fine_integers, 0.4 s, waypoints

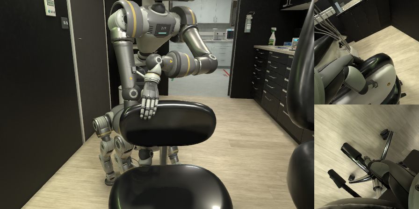R 464 -293 354, 64 -72 -27, -6 30 -95, 0, tips 50 79 70, 24 89 101, 5 78 109, -12 72 104, -30 70 90. L 484 -279 777, -20 -15 -97, -84 53 9, 62, tips 20 -17 104, 17 -90 103, 3 -92 104, -11 -93 101, -24 -89 84. Camera 1166 -722 1062, -76 57 -30, 60 80 0
46389,-29343,35418,-6040,20740,-14845,0,4999,7876,7022,2382,8898,10129,531,7758,10870,-1219,7153,10381,-3034,7028,8985,48432,-27903,77681,14111,-25208,464,6162,1966,-1717,10382,1728,-9050,10306,289,-9229,10414,-1093,-9293,10089,-2355,-8912,8417

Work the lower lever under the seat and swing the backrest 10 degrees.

47705,-30586,36218,-5640,20739,-14799,3015,5733,7359,7239,2777,11524,8696,498,11998,9405,-1823,11604,8768,-3988,9598,7778,47353,-27340,78081,14081,-25252,766,4738,1825,-5608,8559,1746,-5408,10454,313,-6535,10395,-1018,-8492,10298,-2333,-8791,8507
